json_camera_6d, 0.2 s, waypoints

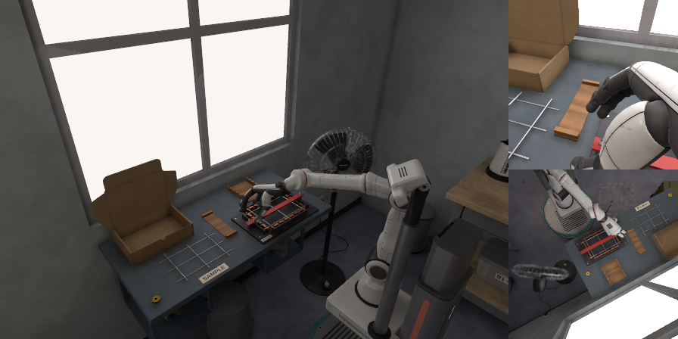R -16 203 1580, -46 88 15, -65 -45 62, 74, tips 21 21 177, 33 115 178, 9 118 178, -14 57 94, -30 55 84. Base. Camera 1101, 0 -86 -51
{"arm": {"position": [-0.016, 0.203, 1.580], "rotation": [-0.606, -0.186, -0.773, -0.649, -0.445, 0.616], "gripper": 0.074, "thumb": [0.021, 0.021, 0.177], "index": [0.033, 0.115, 0.178], "middle": [0.009, 0.118, 0.178], "ring": [-0.014, 0.057, 0.094], "little": [-0.030, 0.055, 0.084]}, "base": [0.000, 0.000, 0.000]}

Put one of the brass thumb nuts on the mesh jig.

{"arm": {"position": [-0.052, 0.230, 1.549], "rotation": [-0.596, -0.186, -0.781, -0.648, -0.463, 0.605], "gripper": 0.057, "thumb": [0.021, 0.029, 0.177], "index": [0.033, 0.103, 0.178], "middle": [0.009, 0.106, 0.178], "ring": [-0.014, 0.057, 0.094], "little": [-0.030, 0.055, 0.084]}, "base": [0.000, 0.000, 0.000]}
